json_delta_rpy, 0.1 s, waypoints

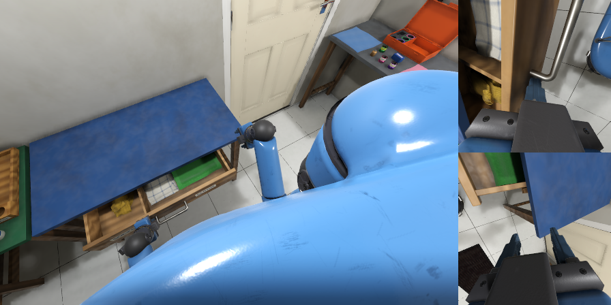R 428 -292 879, 50 0 -87, 87 0 50, 60. L 338 223 705, 46 0 -89, -89 0 -46, 0. Base. Camera 84 -33 1543, 41 -23 -88, -50 -87 0

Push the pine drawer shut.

{"right": {"position": {"x": 1.0, "y": 0.3, "z": -0.2}, "rotation": {"roll": 0.0, "pitch": 0.5, "yaw": -0.1}}, "left": {"position": {"x": 27.1, "y": 0.6, "z": -1.7}, "rotation": {"roll": 0.0, "pitch": -2.8, "yaw": 0.6}}, "base": {"forward": -0.3, "left": 0.1, "turn_left": 0.0}}
